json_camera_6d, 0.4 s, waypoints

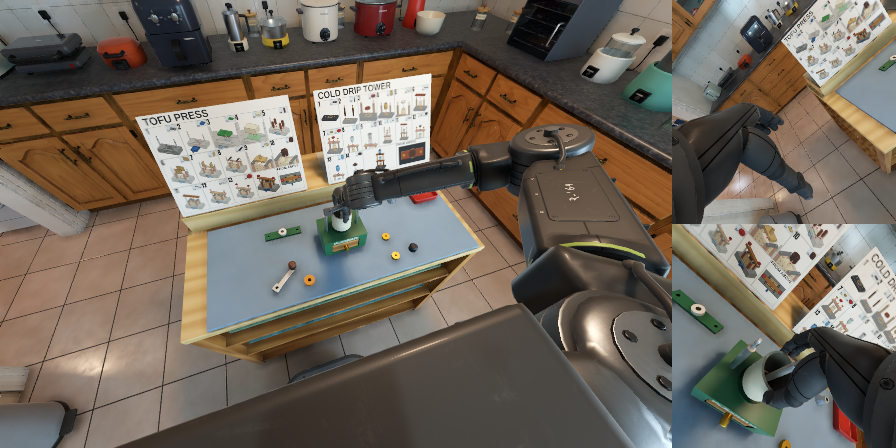R 16 -36 666, 1 58 81, -31 -77 56, 53, tips 13 8 104, 20 73 105, 5 73 105, -8 34 53, -17 33 48. L -547 124 251, 0 58 81, 29 78 -56, 81, tips 13 10 103, 18 -89 104, 3 -89 105, -11 -90 102, -24 -88 86. Base. Head -17 54. Camera 1464, 0 -58 -81
{"right": {"position": [0.016, -0.036, 0.666], "rotation": [-0.951, 0.255, -0.177, -0.310, -0.771, 0.557], "gripper": 0.053, "thumb": [0.013, 0.008, 0.104], "index": [0.020, 0.073, 0.105], "middle": [0.005, 0.073, 0.105], "ring": [-0.008, 0.034, 0.053], "little": [-0.017, 0.033, 0.048]}, "left": {"position": [-0.547, 0.124, 0.251], "rotation": [0.956, -0.239, 0.171, 0.294, 0.777, -0.557], "gripper": 0.081, "thumb": [0.013, 0.010, 0.103], "index": [0.018, -0.089, 0.104], "middle": [0.003, -0.089, 0.105], "ring": [-0.011, -0.090, 0.102], "little": [-0.024, -0.088, 0.086]}, "base": [0.000, 0.000, 0.000], "head": [-0.299, 0.949]}

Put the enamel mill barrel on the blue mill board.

{"right": {"position": [0.016, -0.069, 0.620], "rotation": [-0.951, 0.255, -0.177, -0.310, -0.771, 0.556], "gripper": 0.038, "thumb": [0.014, 0.026, 0.102], "index": [0.019, 0.063, 0.104], "middle": [0.005, 0.062, 0.103], "ring": [-0.008, 0.034, 0.050], "little": [-0.017, 0.033, 0.045]}, "left": {"position": [-0.547, 0.124, 0.252], "rotation": [0.956, -0.240, 0.170, 0.294, 0.777, -0.557], "gripper": 0.081, "thumb": [0.013, 0.010, 0.103], "index": [0.018, -0.089, 0.104], "middle": [0.003, -0.089, 0.105], "ring": [-0.011, -0.090, 0.102], "little": [-0.024, -0.088, 0.086]}, "base": [0.000, 0.000, 0.000], "head": [-0.298, 0.949]}
